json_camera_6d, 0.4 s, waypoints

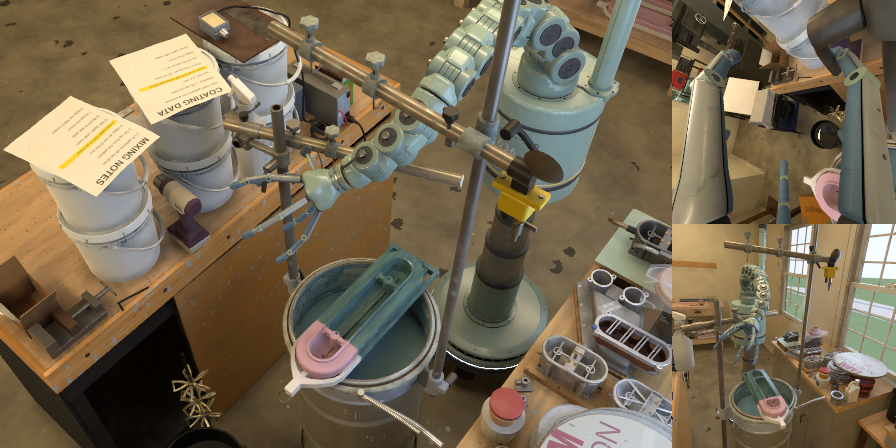R -165 -13 1563, -84 40 36, 54 69 48, 182, tips 0 -100 191, 98 -32 190, 59 81 192, -59 81 192, -95 -31 192. Camera 1525, -2 -65 -76
{"arm": {"position": [-0.165, -0.013, 1.563], "rotation": [0.056, -0.600, 0.798, 0.539, 0.691, 0.482], "gripper": 0.182, "thumb": [0.000, -0.100, 0.191], "index": [0.098, -0.032, 0.190], "middle": [0.059, 0.081, 0.192], "ring": [-0.059, 0.081, 0.192], "little": [-0.095, -0.031, 0.192]}}

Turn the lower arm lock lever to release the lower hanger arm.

{"arm": {"position": [-0.149, 0.001, 1.548], "rotation": [0.014, -0.593, 0.805, 0.563, 0.670, 0.484], "gripper": 0.182, "thumb": [0.000, -0.100, 0.192], "index": [0.063, -0.021, 0.199], "middle": [0.059, 0.081, 0.192], "ring": [-0.059, 0.081, 0.192], "little": [-0.095, -0.031, 0.192]}}
